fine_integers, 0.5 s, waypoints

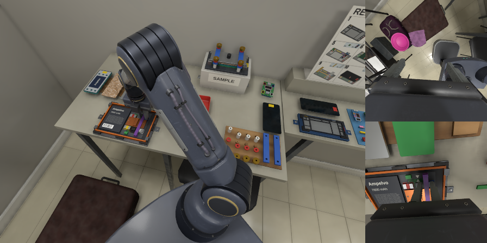R 511 -178 35, 0 0 -100, -77 -64 0, 20. L 276 406 365, 0 0 -100, 0 -100 0, 110. Base. Head -36 56. Camera 30 -41 674, 46 -33 -83, -59 -81 0
51135,-17780,3493,-28388,13381,-11,1976,27585,40633,36483,31400,-2,-33,11000,0,0,0,-6309,9699

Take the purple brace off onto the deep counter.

51102,-17783,3698,-28389,13312,-52,0,27544,40562,36513,31406,-2,-17,11000,5,-6,8,-6271,9701
